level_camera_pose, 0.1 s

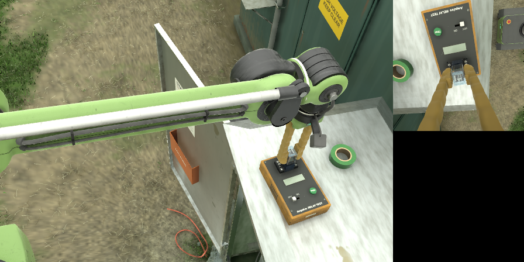R 211 755 479, 0 100 0, -94 0 -34, 19. Camera 847, 0 81 58, 100 0 0
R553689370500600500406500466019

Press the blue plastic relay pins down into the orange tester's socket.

R553691370499600500406499466000
